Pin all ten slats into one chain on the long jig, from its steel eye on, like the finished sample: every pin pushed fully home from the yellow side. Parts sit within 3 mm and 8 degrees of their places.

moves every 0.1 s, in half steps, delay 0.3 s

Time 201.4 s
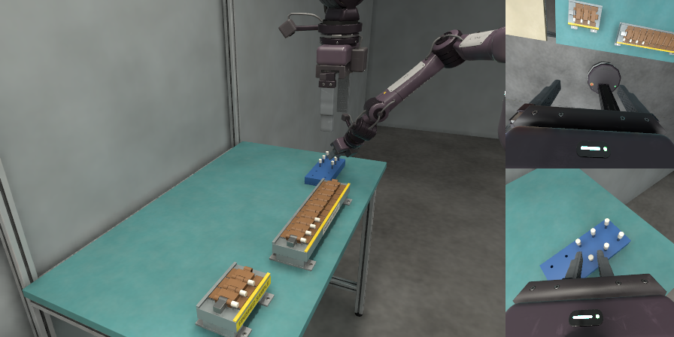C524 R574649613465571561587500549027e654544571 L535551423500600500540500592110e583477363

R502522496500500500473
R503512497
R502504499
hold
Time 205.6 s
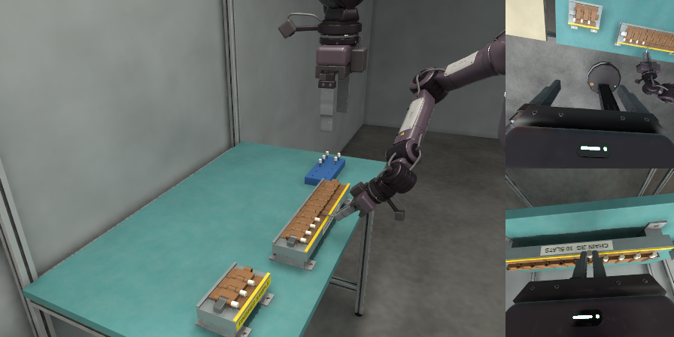C524 R558651505437571532455500411010e634568555 L535552423500600500540500592110e583477364

R503500500
R504502502
hold
hold
R503498500
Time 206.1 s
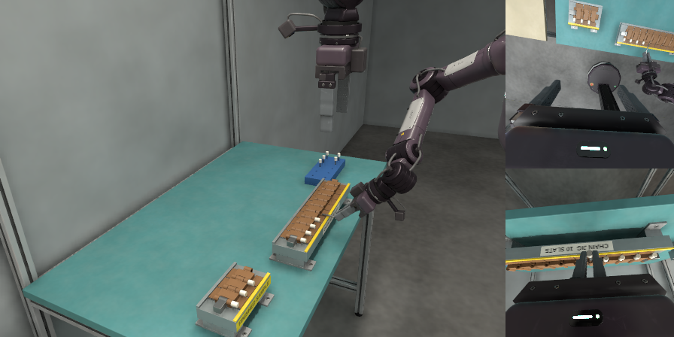C524 R558651505437571532455500411010e634568555 L535552423500600500540500592110e583477364

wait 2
R497498503501502502500
R492498506501504502500
R488498507
R485498510
R482498510
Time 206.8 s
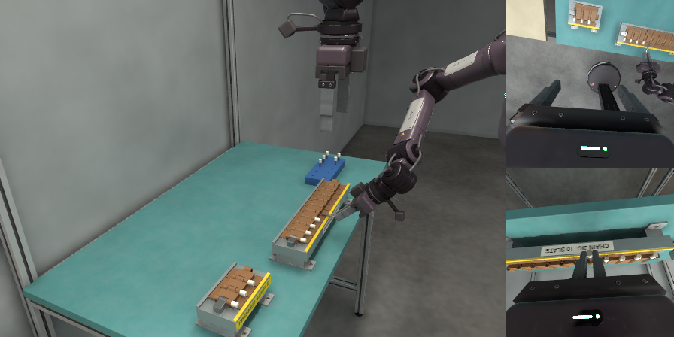C524 R558651505437571532455500411010e634568555 L535552423500600500540500592110e583477364

R482498512e495498497
R483498511
R482498510
R484498508
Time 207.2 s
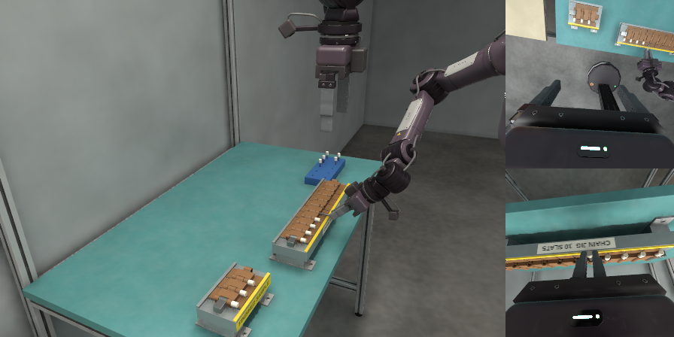C524 R554651507437570533454500411010e634569554 L535552423500600500540500592110e583477364

R482498510
R485498510
R488498507
R493498504
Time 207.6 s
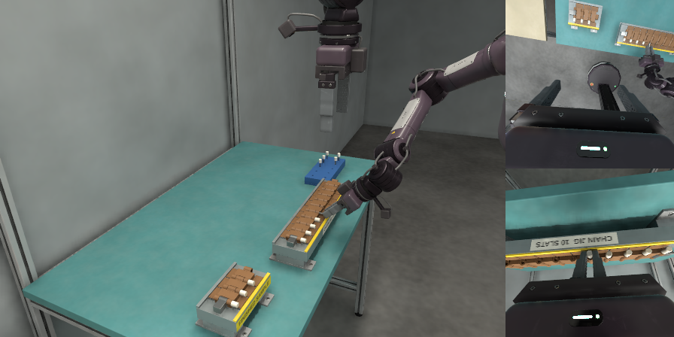C524 R549651509437570533454500411010e633569553 L535552423500600500540500592110e583477363

R497498503
R497498503500502503500
hold
hold
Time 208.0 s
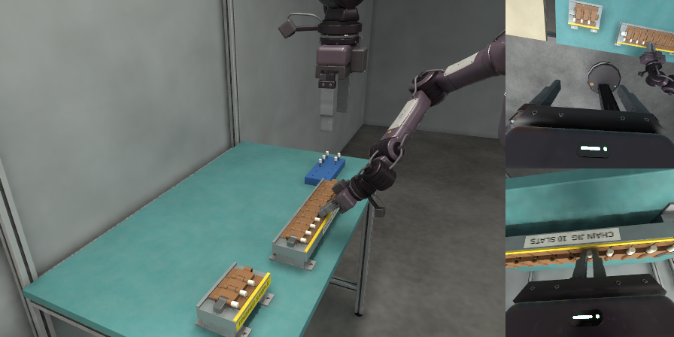C524 R547651511437570533454500411010e633570553 L535552423500600500540500592110e583477363

hold
R501500502500500500500
hold
hold
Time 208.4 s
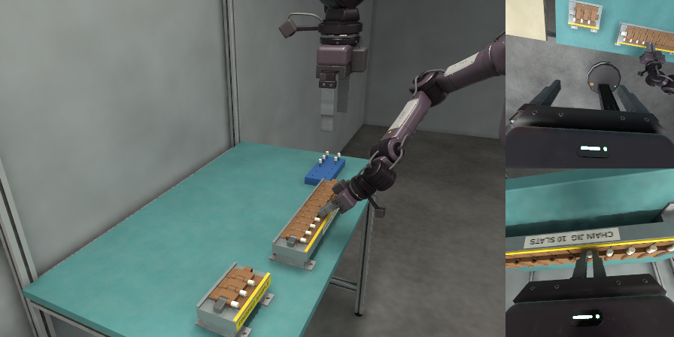C524 R546651511437570533453500412010e633570553 L535552422500600500540500592110e583477364

hold
R503498500
hold
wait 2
R503498500500500500517
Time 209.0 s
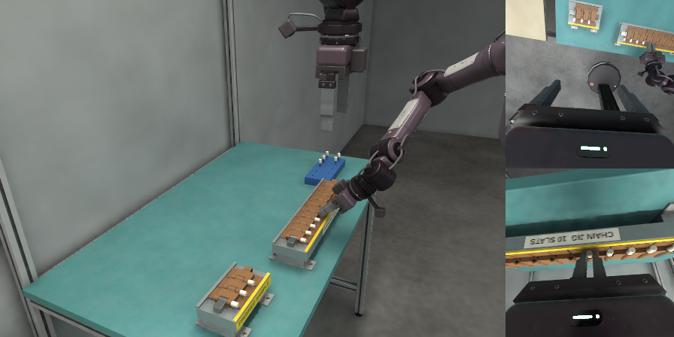C524 R547651511437570534453500412010e633570553 L535552423500600500540500592110e583477364

hold
hold
hold
hold
hold
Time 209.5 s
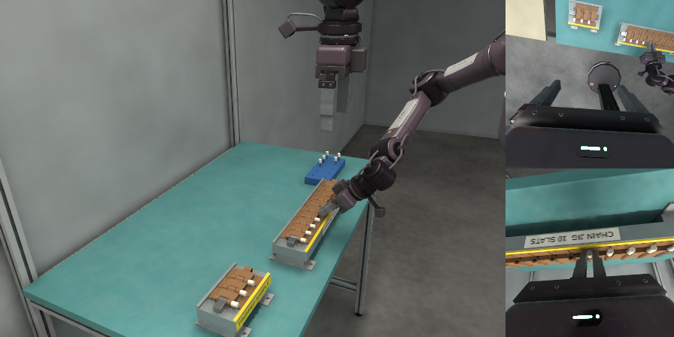C524 R547651511437570533453500412014e633570553 L535552423500600500540500592110e583477363

hold
R506480498
R512450495501500502500
R514450507504494499500
R512472524509488492500
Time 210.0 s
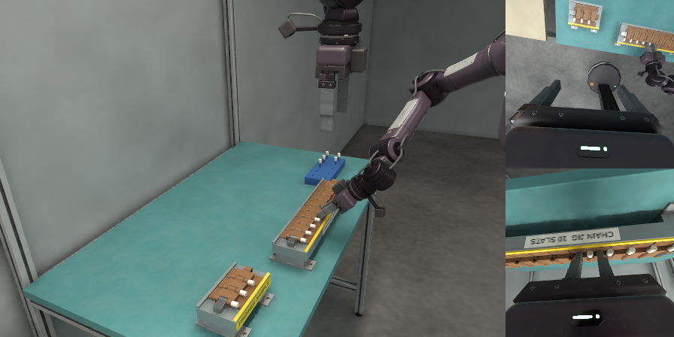C524 R547651511437570533453500412027e633570553 L535552423500600500540500592110e583477363

R511492551519476482500
R511500576530460470500e519466529
R513500601538450464500e514448533
R518502613544444459500e511442532
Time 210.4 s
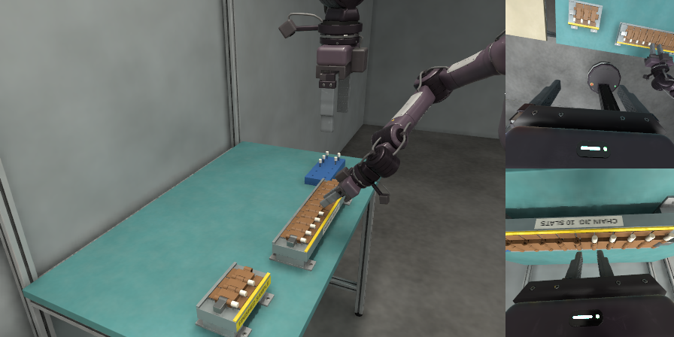C524 R549643514438571533460507409027e638568557 L535552422500600500540500592110e583477363

R521502620547442456500e509442526
R521500623547440456500e507444521
R520500621546440455500
R518500620546440455500
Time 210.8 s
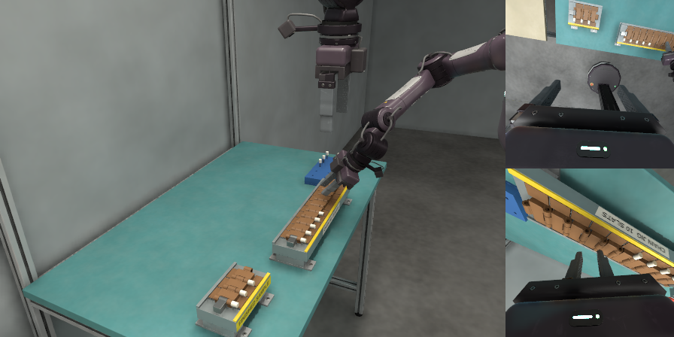C524 R552643537447578533505541409027e642558564 L535552423500600500540500592110e583477364

R517498621547440456500
R518498623547440456500e491468502
R518496623547440456500e487468500
R518494623547440456500e485474497
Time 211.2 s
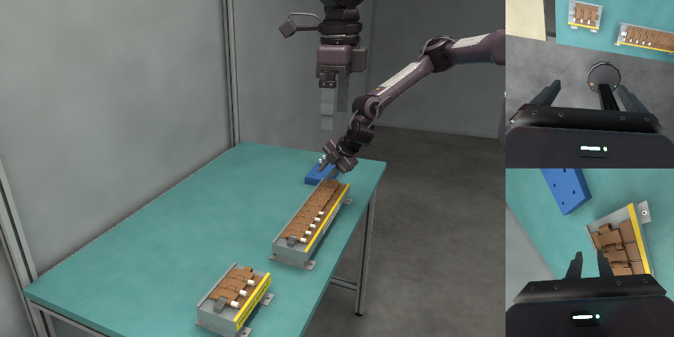C524 R556644564459582539559557443027e644547568 L535552423500600500540500592110e583477363

R517496621547440456500e492486499
R515496619548440458500e500502500
R515510609545444460500e500524497
R514530595536452465500e494536492
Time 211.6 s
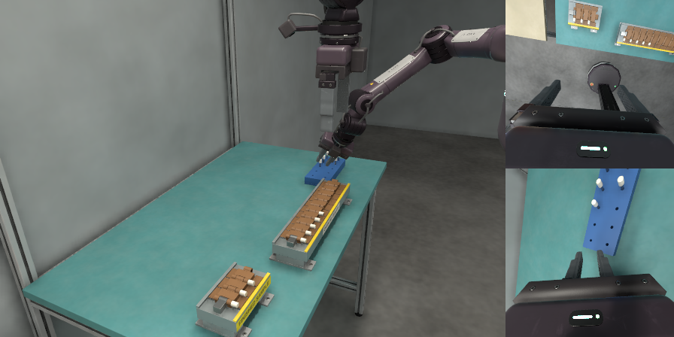C524 R560643592466579551591541497027e643540569 L535552423500600500540500592110e583477363

R510530569527464476500e487534490
R506516539517478486500e492524494
R501504514509488492500
hold
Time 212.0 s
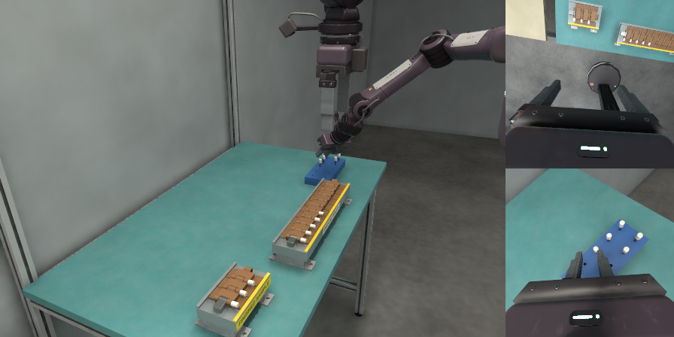C524 R563647614467573559592510538027e643543568 L535551423500600500540500592110e583477363

hold
hold
hold
hold
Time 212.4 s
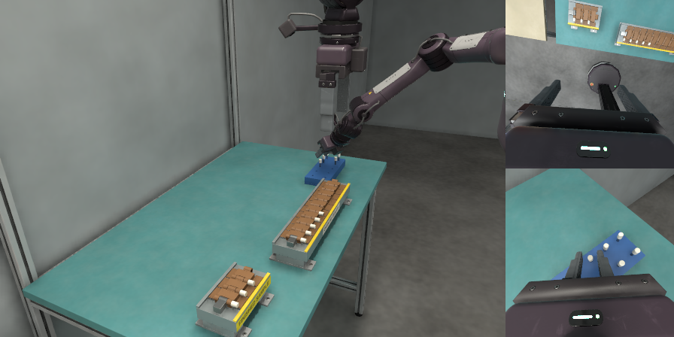C524 R563649619466571562587500549027e643545568 L535551423500600500540500592110e583477363

hold
hold
R502496496
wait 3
R502502499
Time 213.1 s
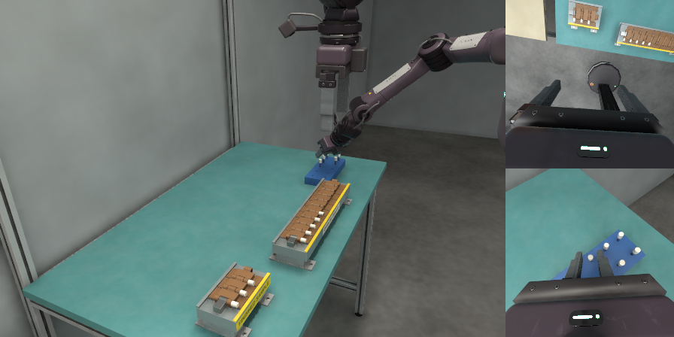C524 R563649619466571562587500549027e643545568 L535552423500600500540500592110e583477363

R500506497
R502516496
R503524497
R504526499
R502520499501500502473
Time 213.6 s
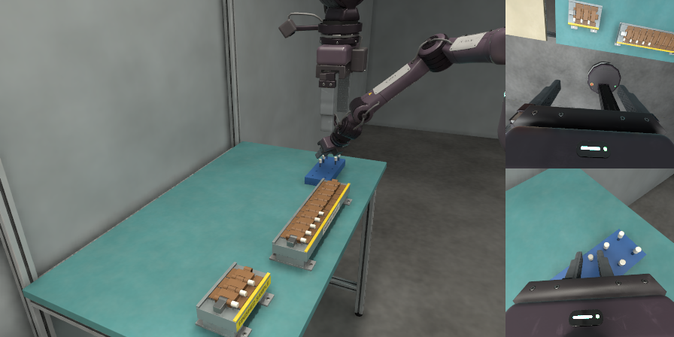C524 R563650619466571561587500549027e642546567 L535551423500600500540500592110e583477363

R502512499
R502502499
hold
hold
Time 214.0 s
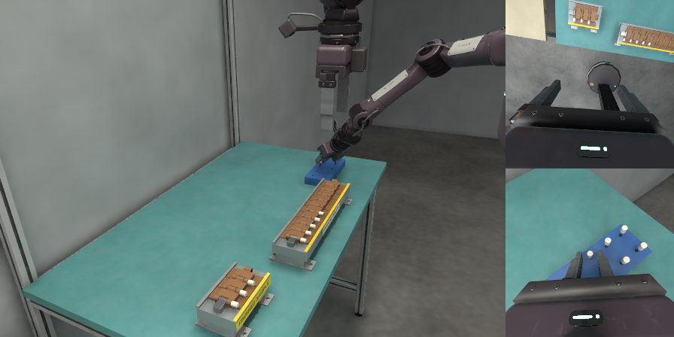C524 R563655619465571562587500549027e640550566 L535552423500600500540500592110e583477363

R503498497
hold
hold
hold
R502490499
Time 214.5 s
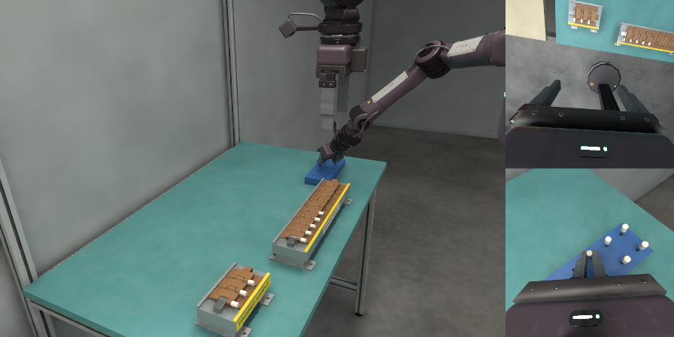C524 R563656619465570562587500549010e640550566 L535552423500600500540500592110e583477363

R502476499
R500450497
R502428496
R502424493498504501500
R503432487495508504500
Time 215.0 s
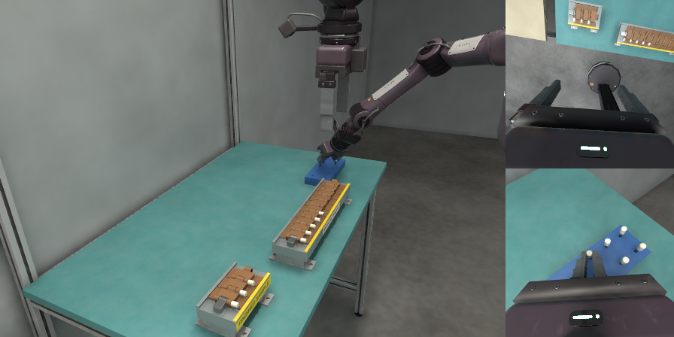C524 R563653619465570562587500549010e641549566 L535552423500600500540500592110e583477363

R502458465486518511500
R502484439477530522500
R503498412467544532500e506506501
R505500392459554539500
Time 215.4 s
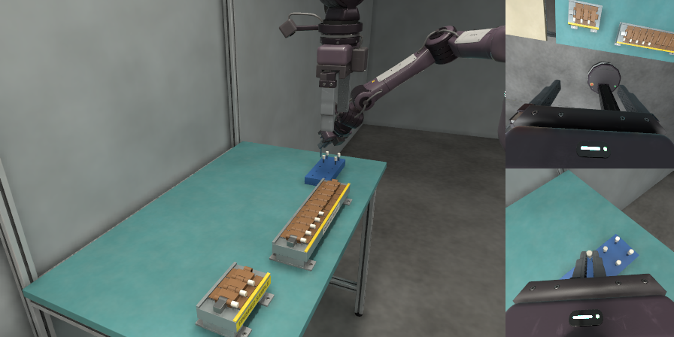C524 R563639618466571562589503546010e648540570 L535551423500600500540500592110e583477363

R505500380455560542500
R504502375452562542500
R502500377452562542500
R502500377453562544500e503522497
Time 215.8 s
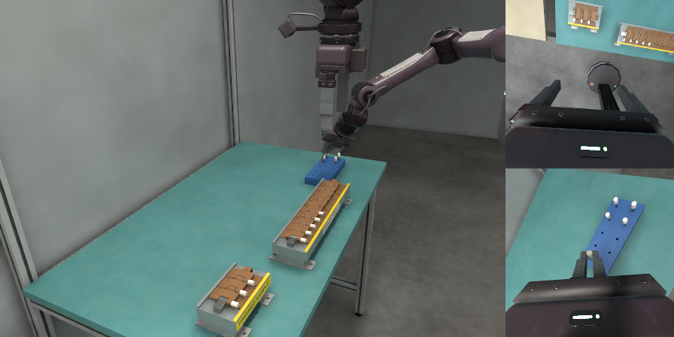C524 R563637596467578553593536505010e652541571 L535552423500600500540500592110e583477363

R501502375452562545500e502524496
R499500376452562545500e502532493
R500498378452562545500e501534492
R500498378452562545500e497536490
